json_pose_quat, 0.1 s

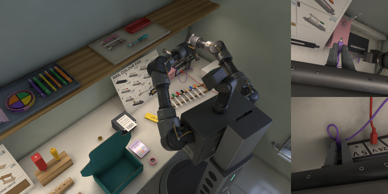R 674 -373 788, 0 0 -100, -21 98 0, 11. L 621 -129 974, 60 -16 -78, 20 -92 34, 11. Base. Camera -372 702 2030, 57 -36 -74, -54 -84 0
{"right": {"position": [0.674, -0.373, 0.788], "rotation": [0.001, -0.108, 0.994, -0.001], "gripper": 0.011}, "left": {"position": [0.621, -0.129, 0.974], "rotation": [0.132, 0.932, 0.149, 0.303], "gripper": 0.011}, "base": [0.000, 0.000, 0.000]}

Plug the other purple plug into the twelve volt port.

{"right": {"rotation": [0.002, -0.108, 0.994, -0.001], "gripper": 0.026}, "left": {"gripper": 0.000}}
